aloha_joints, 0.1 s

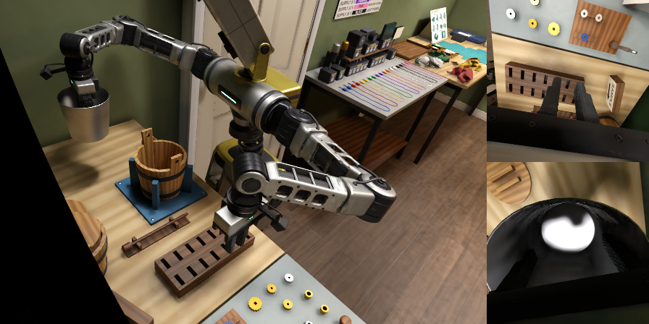R joints 107 51 -95 96 -78 98 -130, 458 -255 262, 0 0 -100, -8 -100 0, 99. L joints 104 81 -87 112 -81 104 -51, 360 380 253, 0 0 -100, 99 11 0, 22. Torso joints 466. Base. Camera 706 707 864, -55 -55 -62, -78 61 14
[1.811, 1.413, -1.519, 1.961, -1.422, 1.822, -0.898, 0.20, 1.873, 0.898, -1.650, 1.679, -1.366, 1.707, -2.277, 0.90, 0.466, 0.000, 0.000, 0.000]

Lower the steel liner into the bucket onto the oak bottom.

[1.811, 1.414, -1.519, 1.961, -1.422, 1.821, -0.899, 0.20, 1.929, 0.865, -1.592, 1.743, -1.295, 1.778, -2.291, 0.96, 0.466, 0.000, 0.000, 0.000]
